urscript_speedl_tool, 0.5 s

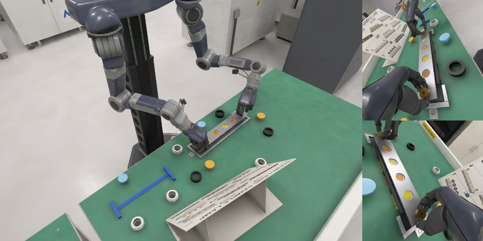R 52 858 675, 0 100 1, 97 0 -24, 18, tips 16 30 124, 23 62 125, 6 63 125, -10 43 56, -22 42 51. L 288 858 884, 0 100 0, 47 0 88, 17, tips 15 -31 123, 24 -63 125, 5 -63 124, -10 -43 56, -22 -42 51. Base. Camera 906, -2 72 69, 100 3 0

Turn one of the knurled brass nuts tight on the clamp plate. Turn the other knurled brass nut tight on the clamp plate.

speedl(in_tool([0.000, 0.000, 0.001, 0.00, 0.01, 1.63]), a=5) # right
rq_move(247) # right
set_thumb([0.000, 0.000, 0.000]) # right
set_index([0.000, 0.000, 0.000]) # right
set_middle([0.000, 0.000, 0.000]) # right
set_ring([0.000, 0.000, 0.000]) # right
set_little([0.000, 0.000, 0.000]) # right
speedl(in_tool([-0.001, 0.001, 0.000, -0.01, 0.00, 1.65]), a=5) # left
rq_move(249) # left
set_thumb([0.000, 0.000, 0.000]) # left
set_index([0.000, 0.000, 0.000]) # left
set_middle([0.000, 0.000, 0.000]) # left
set_ring([0.000, 0.000, 0.000]) # left
set_little([0.000, 0.000, 0.000]) # left
set_base([0.000, 0.000, 0.000])
